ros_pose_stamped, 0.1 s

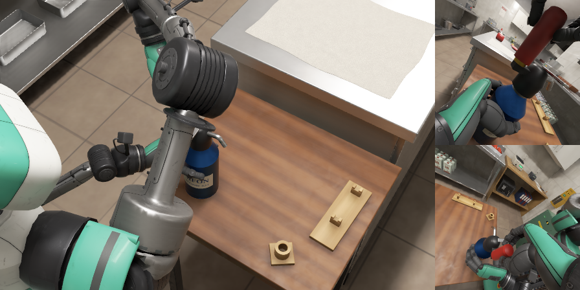R 460 -140 265, -3 1 -100, -65 -76 2, 22, tips 15 29 124, 24 65 125, 6 66 125, -10 43 56, -22 42 51. L 448 -191 100, -1 -95 -31, -100 1 0, 68, tips 17 -7 124, 21 -88 125, 4 -90 125, -12 -91 121, -27 -90 109. Camera -235 -449 1135, 57 19 -80, 31 -95 0
right_pose: {position: {x: 0.4598, y: -0.1404, z: 0.2655}, orientation: {x: 0.938, y: -0.347, z: -0.016, w: 0.003}}
right_gripper: {position: 0.0219}
right_thumb: {thumb_x: 0.0149, thumb_y: 0.0286, thumb_z: 0.1240}
right_index: {index_x: 0.0240, index_y: 0.0653, index_z: 0.1252}
right_middle: {middle_x: 0.0063, middle_y: 0.0657, middle_z: 0.1252}
right_ring: {ring_x: -0.0103, ring_y: 0.0431, ring_z: 0.0561}
right_little: {little_x: -0.0217, little_y: 0.0421, little_z: 0.0512}
left_pose: {position: {x: 0.4477, y: -0.1912, z: 0.1005}, orientation: {x: 0.570, y: -0.576, z: 0.413, w: 0.415}}
left_gripper: {position: 0.0677}
left_thumb: {thumb_x: 0.0165, thumb_y: -0.0065, thumb_z: 0.1239}
left_index: {index_x: 0.0214, index_y: -0.0884, index_z: 0.1253}
left_middle: {middle_x: 0.0041, middle_y: -0.0901, middle_z: 0.1250}
left_ring: {ring_x: -0.0122, ring_y: -0.0911, ring_z: 0.1213}
left_little: {little_x: -0.0267, little_y: -0.0902, little_z: 0.1088}

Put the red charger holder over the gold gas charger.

right_pose: {position: {x: 0.4600, y: -0.1420, z: 0.2641}, orientation: {x: 0.973, y: -0.229, z: -0.010, w: -0.022}}
right_gripper: {position: 0.0238}
right_thumb: {thumb_x: 0.0139, thumb_y: 0.0276, thumb_z: 0.1240}
right_index: {index_x: 0.0240, index_y: 0.0673, index_z: 0.1252}
right_middle: {middle_x: 0.0063, middle_y: 0.0677, middle_z: 0.1252}
right_ring: {ring_x: -0.0107, ring_y: 0.0428, ring_z: 0.0555}
right_little: {little_x: -0.0211, little_y: 0.0412, little_z: 0.0520}
left_pose: {position: {x: 0.4473, y: -0.1914, z: 0.0993}, orientation: {x: 0.572, y: -0.573, z: 0.411, w: 0.419}}
left_gripper: {position: 0.0529}
left_thumb: {thumb_x: 0.0176, thumb_y: -0.0545, thumb_z: 0.1119}
left_index: {index_x: 0.0203, index_y: -0.0611, index_z: 0.1230}
left_middle: {middle_x: 0.0048, middle_y: -0.0751, middle_z: 0.1230}
left_ring: {ring_x: -0.0117, ring_y: -0.0833, ring_z: 0.1213}
left_little: {little_x: -0.0268, little_y: -0.0895, little_z: 0.1087}
